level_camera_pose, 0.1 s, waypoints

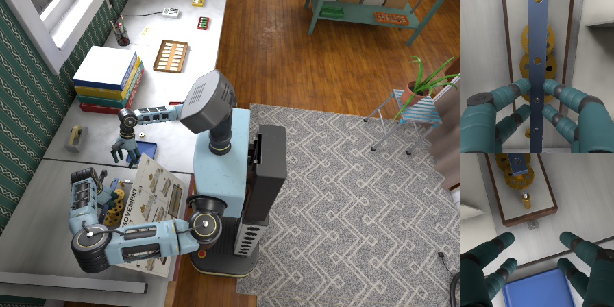R -406 1061 596, -18 88 -45, -93 -1 36, 52, tips 18 -34 131, 19 34 131, -19 34 131, -19 -34 131. L -432 1041 386, 1 100 0, 100 -1 -8, 12, tips 18 14 131, 19 -14 130, -19 -14 131, -19 14 130. Base. Camera 1166, 6 85 53, 100 -7 0
R398765399482588455407499536052t500500500i500500500m500500500r500500500 L392760347501600500600499492012t500500500i500500500m500500500r500500500 B500500500

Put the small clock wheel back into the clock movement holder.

R400768417488594469406500534053t500499500 L393764351500600500600500492000t500485494i501524488m501525487r501476487 B501500500
